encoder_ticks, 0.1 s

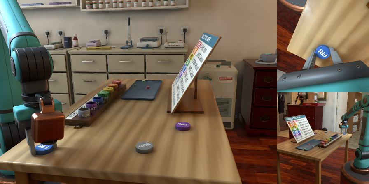R joints 61 -7 127 0 60 -1, 290 -413 774, 0 0 -100, 87 50 0, 45. Camera 489 -1068 1091, 9 96 -26, 99 -10 -3
2742,1970,3494,2048,2729,2036,45

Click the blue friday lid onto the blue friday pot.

2742,1968,3489,2048,2736,2036,35
